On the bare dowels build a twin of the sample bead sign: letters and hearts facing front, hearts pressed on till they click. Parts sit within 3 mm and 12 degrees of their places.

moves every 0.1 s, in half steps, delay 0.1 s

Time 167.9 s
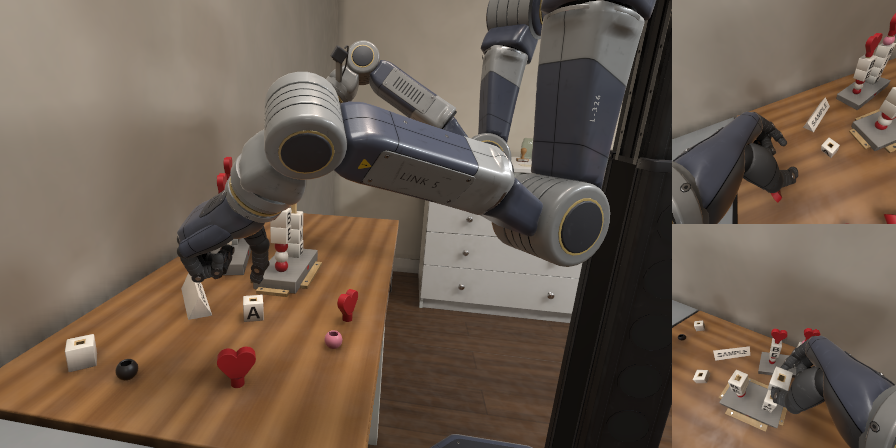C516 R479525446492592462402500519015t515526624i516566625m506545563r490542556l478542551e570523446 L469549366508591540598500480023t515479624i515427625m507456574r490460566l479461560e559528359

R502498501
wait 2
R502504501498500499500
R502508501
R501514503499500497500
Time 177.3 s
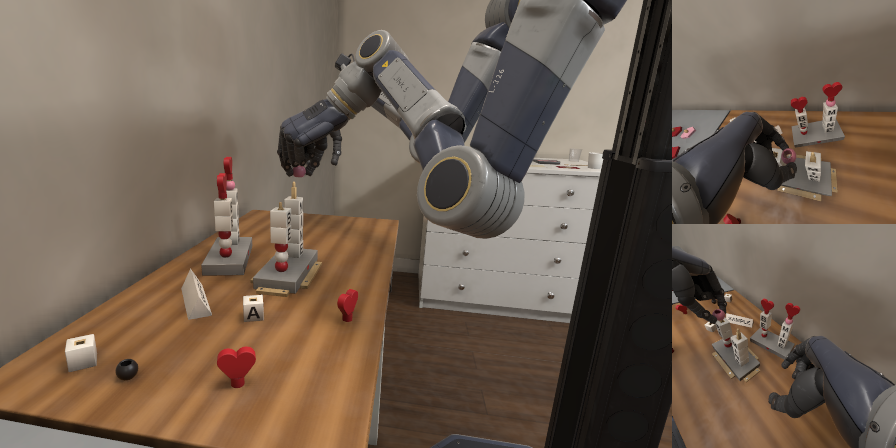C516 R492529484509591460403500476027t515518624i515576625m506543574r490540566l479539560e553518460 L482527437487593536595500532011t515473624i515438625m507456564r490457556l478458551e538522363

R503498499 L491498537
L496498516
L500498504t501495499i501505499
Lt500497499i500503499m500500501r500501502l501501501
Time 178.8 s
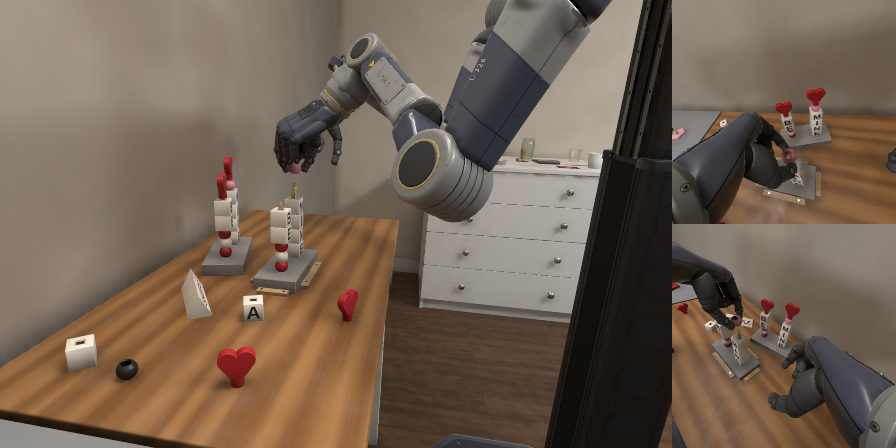C516 R492529484509591460403500476027t515518624i515576625m506543574r490540566l479539560e553518460 L480528445489592538595498532012t515473624i515437625m506456567r490459560l478460554e531518369

L498524495509500495500
L500528496506500496500
L502528496
L502528496
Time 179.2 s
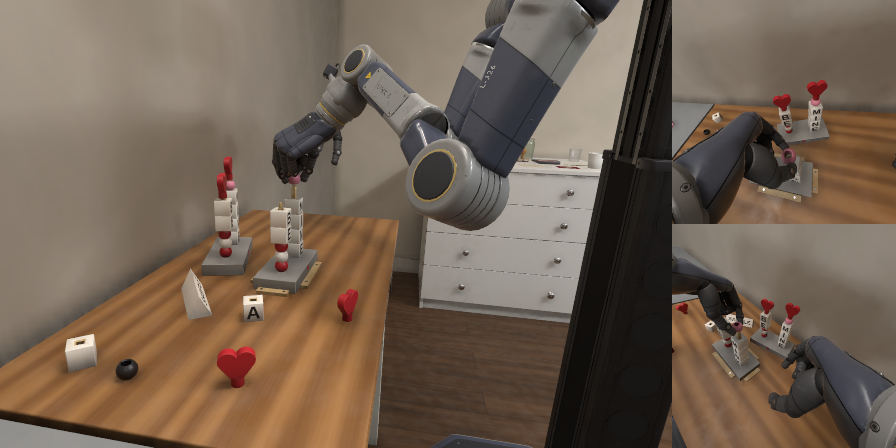C516 R492529484509591460403500476027t515518624i515576625m506543574r490540566l479539560e553518460 L479533444492590542595493532012t515473624i515437625m506456567r490459560l478460554e535521366

L503528499502500501500
L502522501
L503516499
L501508498t500499500i500501500
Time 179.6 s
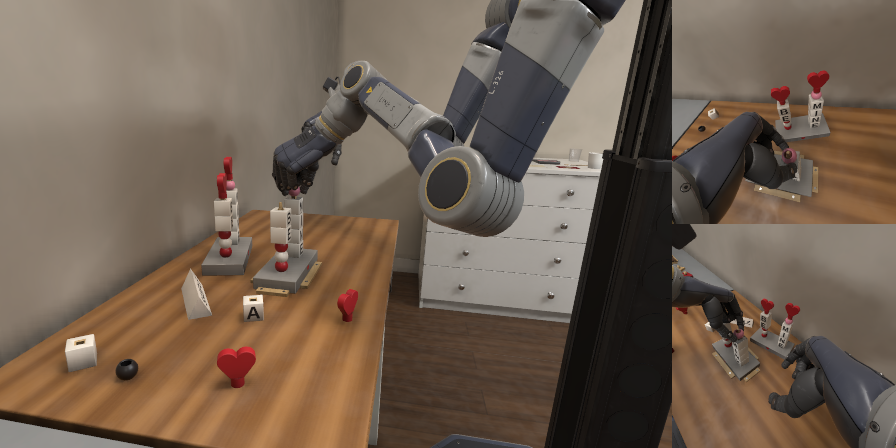C516 R492529484509591460403500476027t515518624i515576625m506543574r490540566l479539560e553518460 L479539445492590543595493532012t515473624i515437625m506456567r490459560l478460554e539522365

L501502498t500501500i500499500
Lt500502500i500497500
Lt500503500i500496500
Lt500504500i500495500
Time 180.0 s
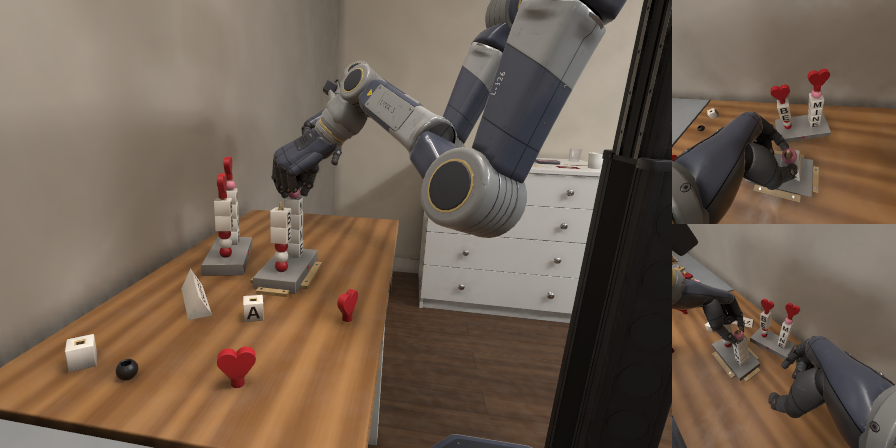C516 R492529484509591460403500476027t515518624i515576625m506543574r490540566l479539560e553518460 L479539444492590543595493532014t515475625i516436625m506456568r490459560l478460554e539523365

Lt500504500i499491501m500500502r500500502l500500502
Li499492501r500501504l501501504
Li500496500m500500502r500501505l501501504
Lm500500502r500501503
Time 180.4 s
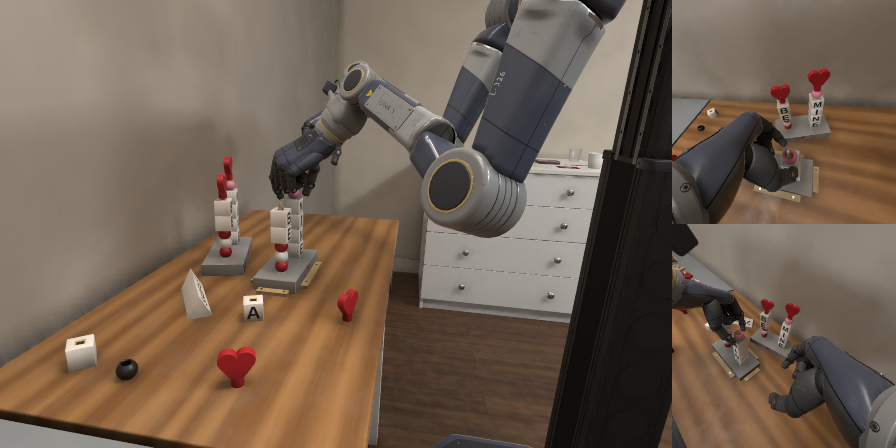C516 R492529484509591460403500476027t515518624i515576625m506543574r490540566l479539560e552518460 L479540444492590543595493532023t515479625i515427626m506456569r490460563l478461557e539523365

Lm500500502r500500502
Lm500500502l500500501
Lm500500502
Lm500500502
Lm500500502
L503498497
L507490488
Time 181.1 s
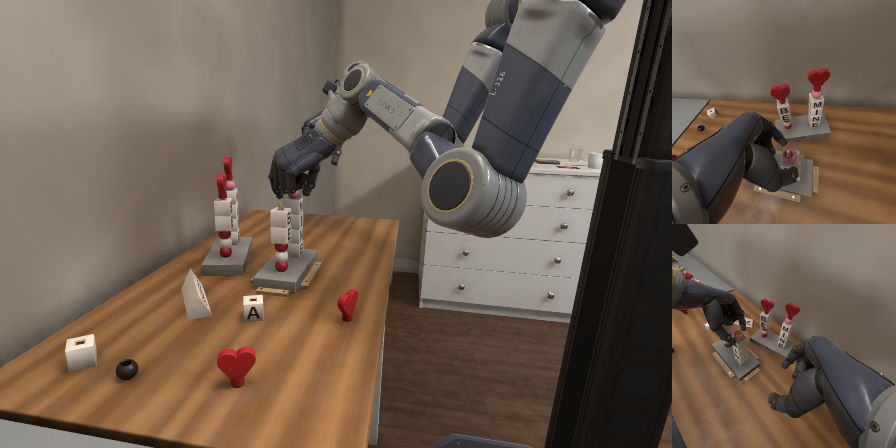C516 R492529484509591460403500476027t515518624i515576625m506543574r490540566l479539560e553518460 L479539444492590543595493532023t515479625i515427625m506456573r490460566l478461559e539523365

L510478476500498500500
L512470455500494500500
L512466438500488500500t500495500i500503500
L507476429498478499500i500504500
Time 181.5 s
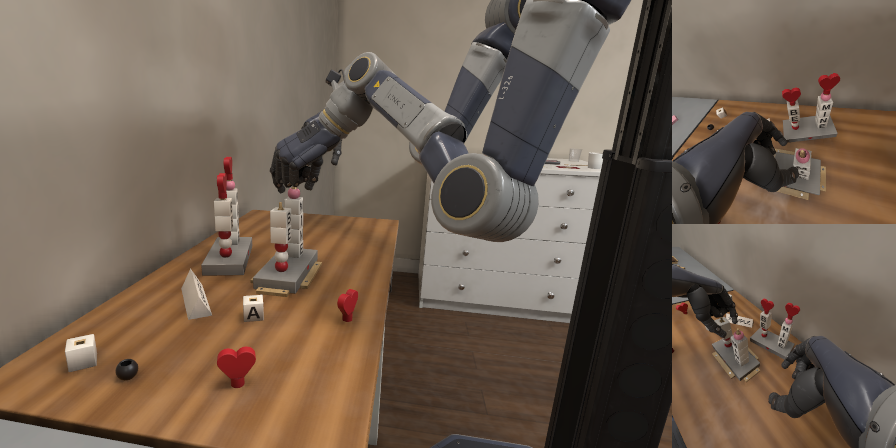C516 R492529484509591460403500476027t515518624i515576625m506543574r490540566l479539560e553518460 L481535437490590543593494535023t515479625i515427625m506456574r490460566l478461559e542524363

L502488427497470501500i500504500e522506488
L499496428497466501500t500496499i500504499
L496502429497464501500t499500500i500501500
L496508429497464501500t500497499i500503499
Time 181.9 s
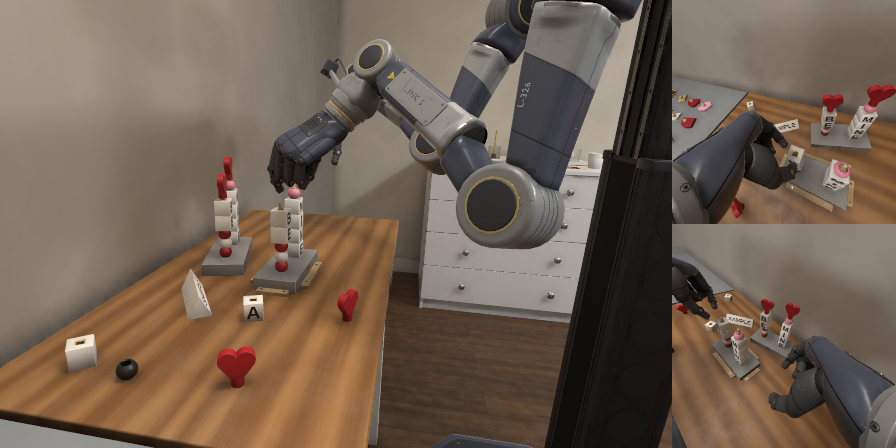C516 R492529484509591460403500476027t515518624i515576625m506543574r490540566l479539560e552518460 L480532421481590538583494555015t515473624i516432625m506456574r490460566l478461559e549526360

L495516427497464501500t500493499i500507499m500500497r500500497l501500498
L496522429497462501500t500501500i499500500m500500501r500500501l501500500
L496528429498462499500r500500501
L494530429498464499500t500505501m500500502l500500501
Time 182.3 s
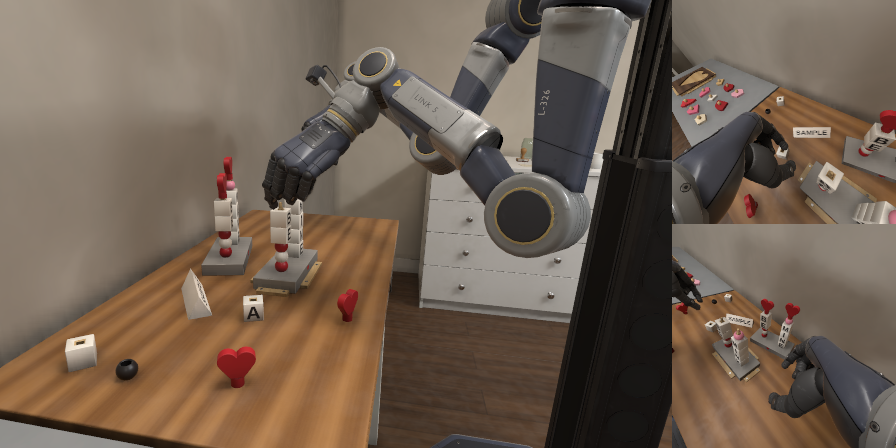C516 R492529484509591460403500476027t515518624i515576625m506543574r490540566l479539560e552518460 L479536405470591530564496576011t515471624i515434625m506456573r490460565l479461559e557527360

L494532429497464501500
L494532429497462501500
L496530429498462499500
L494530429496464498500
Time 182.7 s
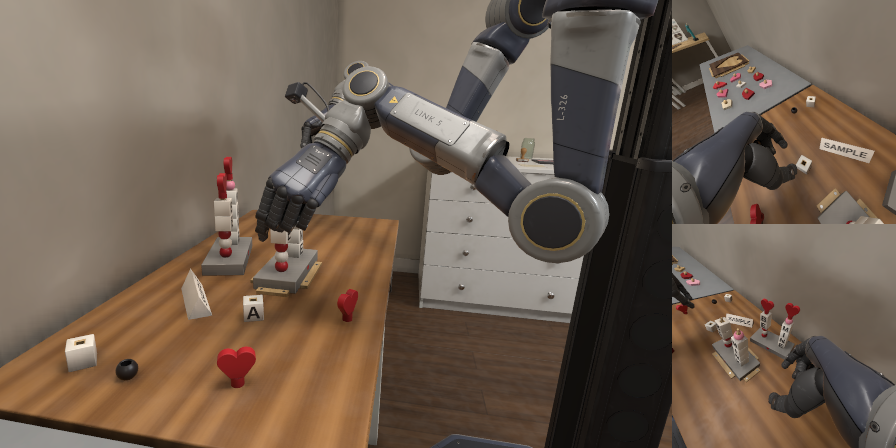C516 R492529484509591460403500476027t515518624i515576625m506543574r490540566l479539560e552518460 L477543389463591520541497591016t515475624i515432625m506456574r490460566l479461559e563528360

L494530429496464498500
L494530431497462501500
L494530431497462501500
L494530429498464499500
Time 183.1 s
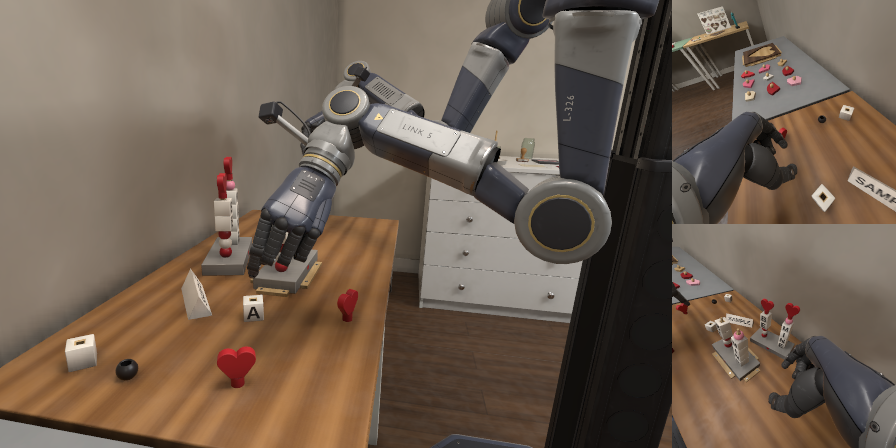C516 R492529484509591460403500476027t515518624i515576625m506543574r490540566l479539560e552518460 L475550373460591507514498599016t515475624i515432625m506456574r490460566l479461559e564528360

L494530431498464499500
L495528433498464499500
L495526438498468499500
L497518455498476499500
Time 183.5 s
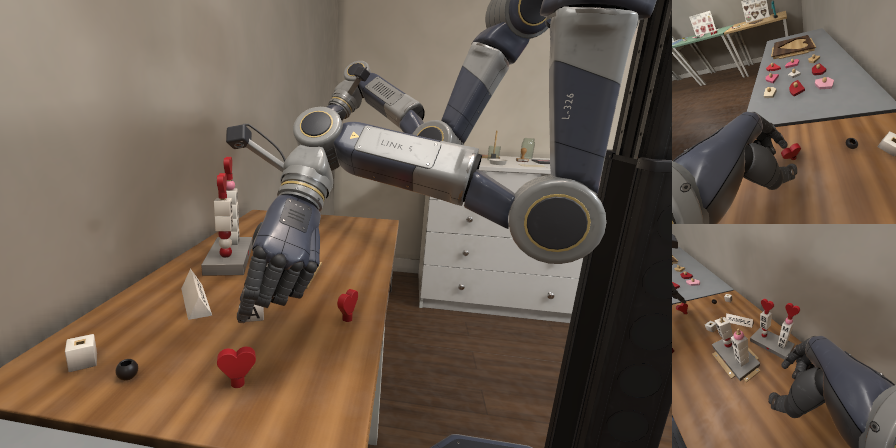C516 R492529484509591460403500476027t515518624i515576625m506543574r490540566l479539560e552518460 L473557358460592495486500599016t515475624i515432625m506456574r490460566l479461559e561528360

L498510473498486499500
L499504487500494500500
L502502494
L503500499500498500500
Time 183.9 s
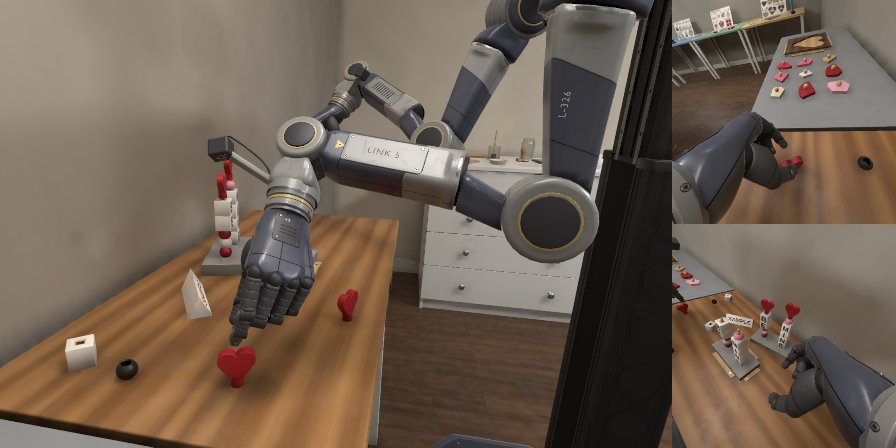C516 R492529484509591460403500476027t515518624i515576625m506543574r490540566l479539560e552518460 L472559352461592491477500597016t515475624i515432625m506456574r490460566l479461559e558527359

hold
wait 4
L502498501
hold
hold
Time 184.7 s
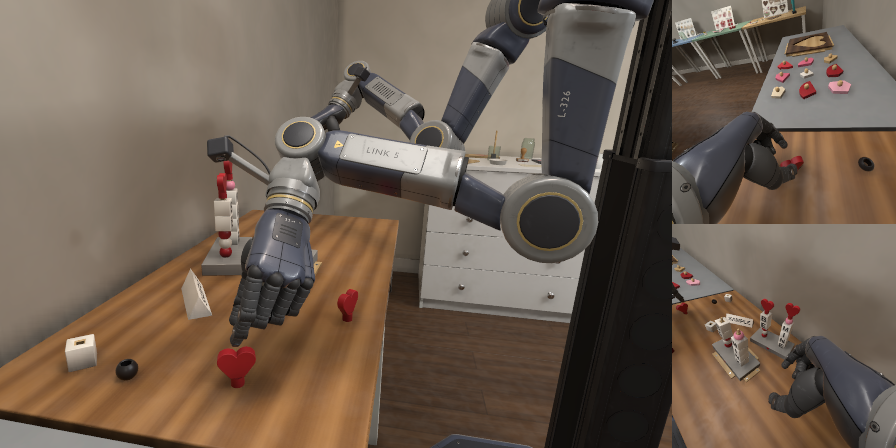C516 R492529484509591460403500476027t515518624i515576625m506543574r490540566l479539560e552518460 L472559352461592490476500597016t515475624i515432625m506456574r490460566l479461559e558527359

L502504501
L502512501
L502524501
L503532499
L503536499
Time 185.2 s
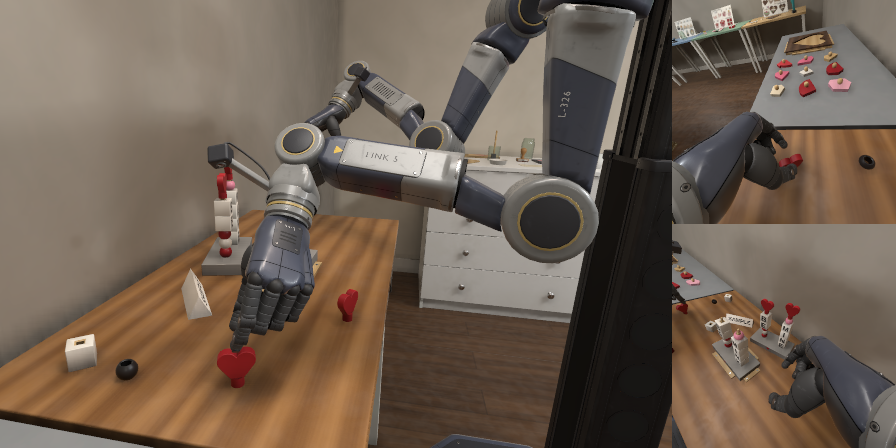C516 R492529484509591460403500476027t515518624i515576625m506543574r490540566l479539560e552518460 L472562353461592490476500597016t515475624i515432625m506456574r490460566l479461559e559527359

L500534500
L500526500
L500516500
hold
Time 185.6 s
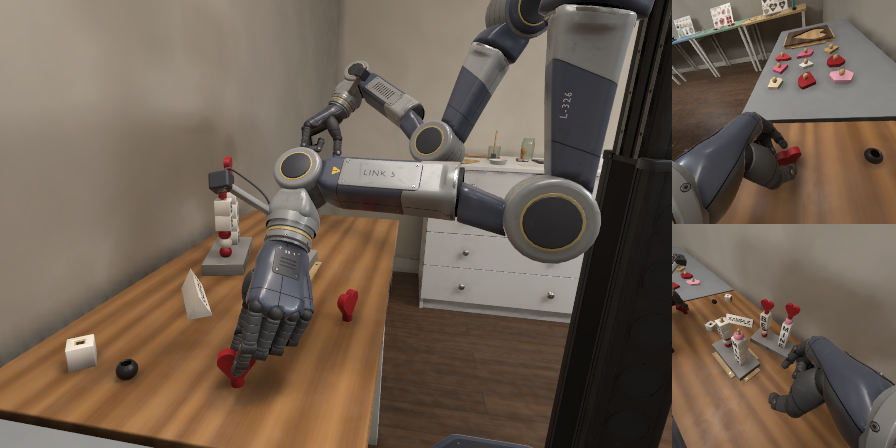C516 R492529484509591460403500476027t515518624i515576625m506543574r490540566l479539560e552518460 L472570352461592490476500597016t515475624i515432625m506456574r490460566l479461559e559527360

L502500501
Lt500495500i500503501
Lt500494500
Lt500494500i500505500
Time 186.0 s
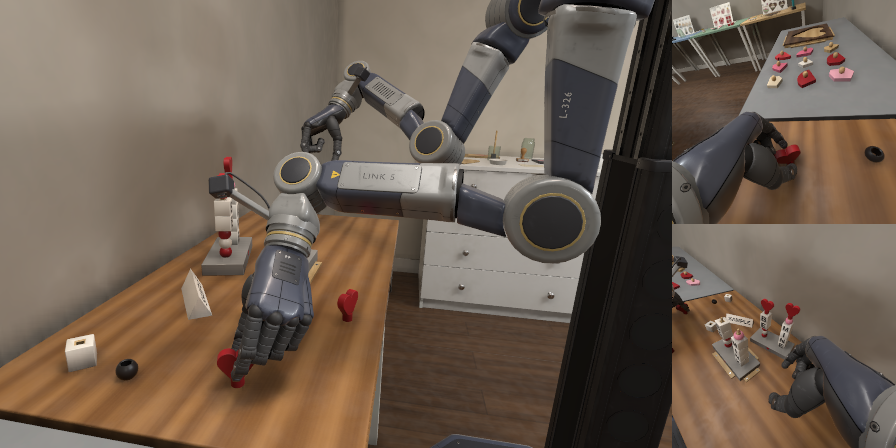C516 R492529484509591460403500476027t515518624i515576625m506543574r490540566l479539560e552518460 L472571352461592490476500597015t515474625i515432625m506456574r490460566l479461559e559527360

Lt500495500i501507500
Lt500495500i501507500
Lt500495500i501506500
Lt500495500i501507500
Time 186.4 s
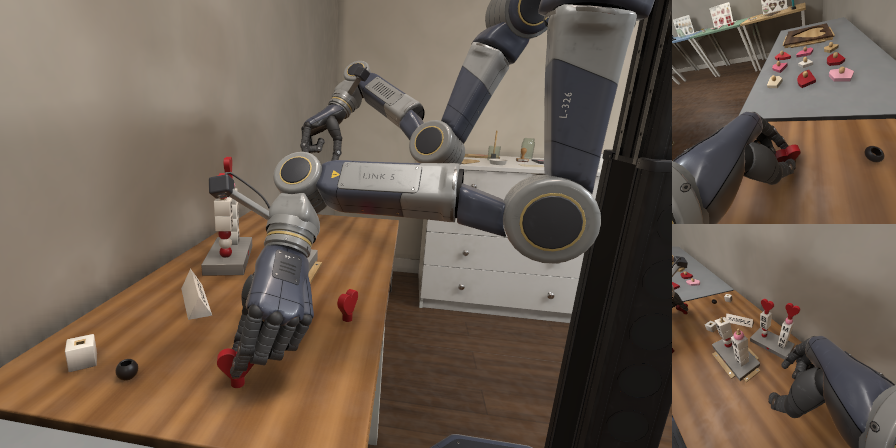C516 R492529484509591460403500476027t515518624i515576625m506543574r490540566l479539560e552518460 L472571353461592490476500597004t515466625i516439626m506456574r490460566l479461559e559527360

Lt500498499i500504499
Lt500493497i501509496m500500498r500500499l500500499
Lt501487495i502514494m500500497r500500497l501500497
L503498499t502485495m500500497
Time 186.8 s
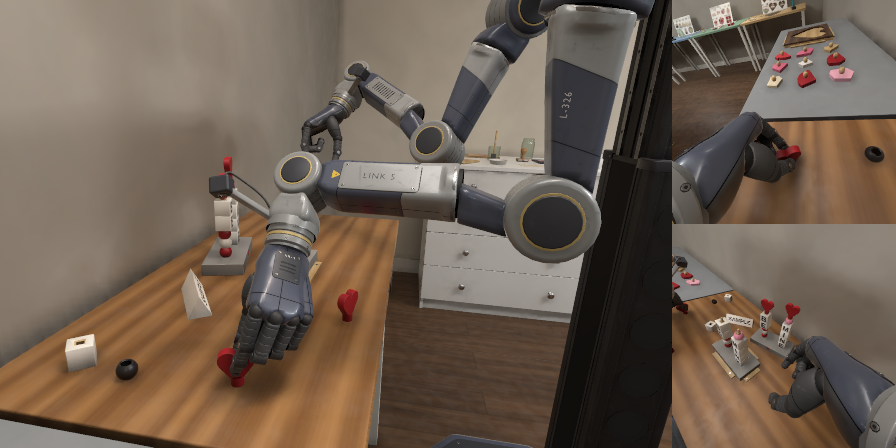C516 R492529484509591460403500476027t515518624i515576625m506543574r490540566l479539560e552518460 L472571353461592490476500597001t515466625i516443626m506456574r490460566l479461559e559527360

L502486501500502500500t502485495i502513495m500500497r500500497l501499497
L501470503m500500497r500500497l501500497
L503458508500508500500m500500497l500500498e497500492
L502452516500516500500m500500497r500500497l500500498e502500494
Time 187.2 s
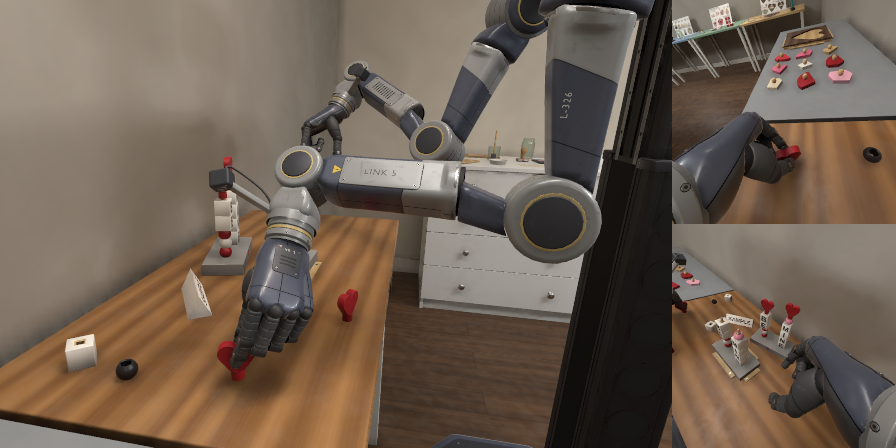C516 R492529484509591460403500476027t515518624i515576625m506543574r490540566l479539560e552518460 L472568353461592491477500597000t515465624i516443625m506456570r490460562l479461555e559527360

L504458528500524500500
L504468538500530500500m500500497r500499497l500499498
L504476543500534500500
L504478543500536500500m500500497r500499498l500499498
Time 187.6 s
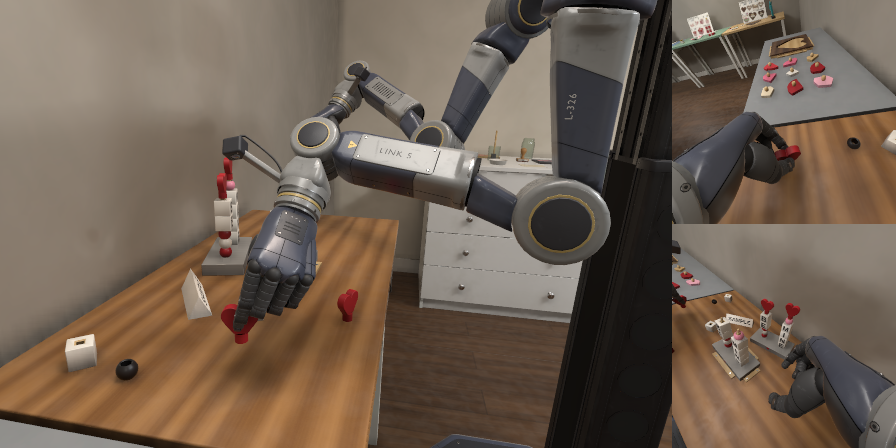C516 R492529484509591460403500476027t515518624i515576625m506543574r490540566l479539560e552518460 L472560358461592496491500600000t515465624i516443625m506456567r490460559l479460553e562528360

L502478542500536500500
L502478542500534500500
L504478543500534500500m500499498r500499499l500499499
L505478541502536501500
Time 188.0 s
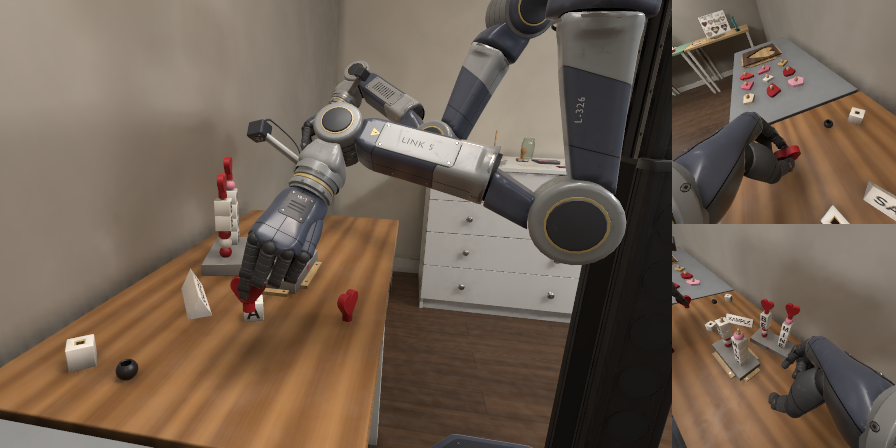C516 R492529484509591460403500476027t515518624i515576625m506543574r490540566l479539560e552518460 L472554369462592508521500598000t515465624i516443625m506456564r490459557l478459551e568528361

L503478540501536503500
L502478542499536502500r499498499
L502478544500536500500
L502478542500536500500
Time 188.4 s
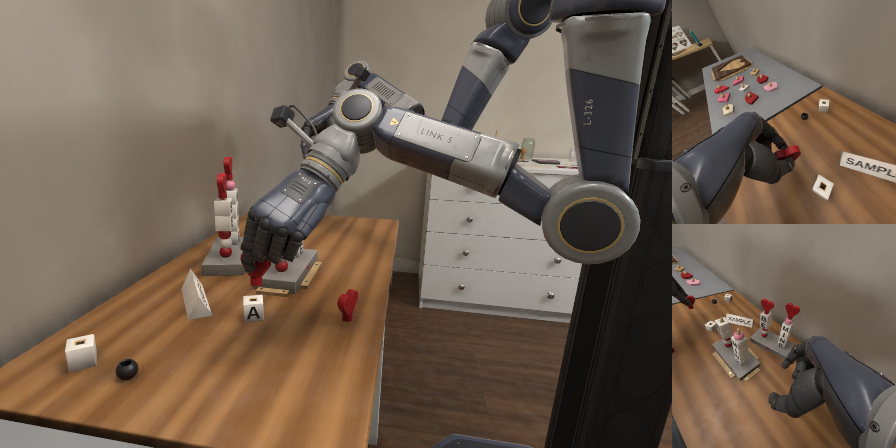C516 R492529484509591460403500476027t515518624i515576625m506543574r490540566l479539560e552518460 L473549379465592518547500588001t515465624i516443625m506455562r490458556l478458551e572528362

L502478542502536501500
L502478542502534501500
L502478542500534500500
L502478542500536500500
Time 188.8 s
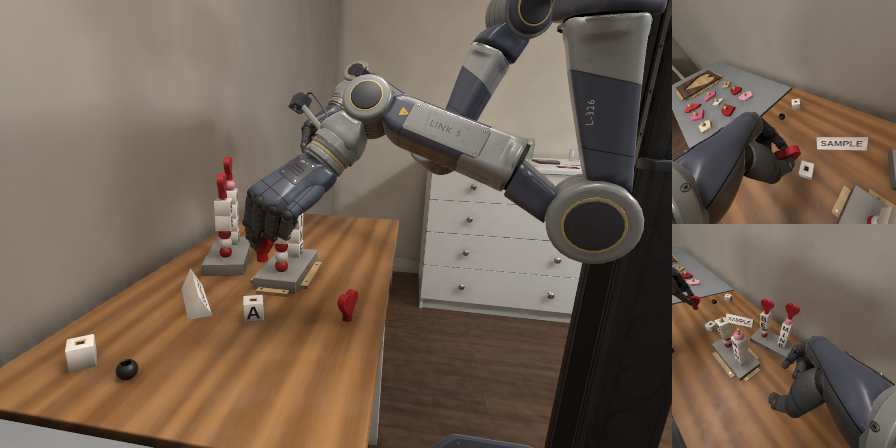C516 R492529484509591460403500476027t515518624i515576625m506543574r490540566l479539560e552518460 L474545388471592527569500573001t515465624i516443625m506455562r490457555l478458550e573528362

L502476542502536501500
L502478542502536501500
L502478544500536500500
L502478544500536500500
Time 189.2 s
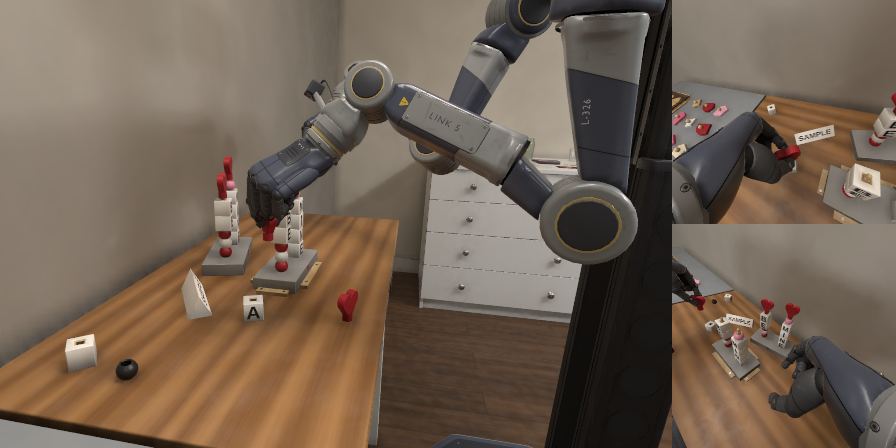C516 R492529484509591460403500476027t515518624i515576625m506543574r490540566l479539560e552518460 L474540398480592534586500551001t515465624i516443625m506455562r490457555l478458550e571528362

L502478544500536500500
L502476542502534501500
L502478542502534501500
L502478544500536500500
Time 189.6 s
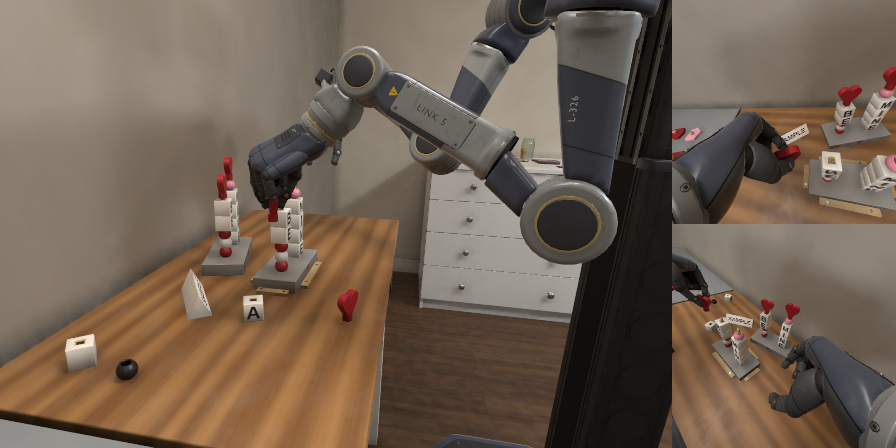C516 R492529484509591460403500476027t515518624i515576625m506543574r490540566l479539560e552518460 L475535408490592538596500526001t515465624i516443625m506455562r490457555l478458550e565528360

L502478544500536500500
L502476542500536500500e448492483
L500478541500534500500
L500482537501530498500
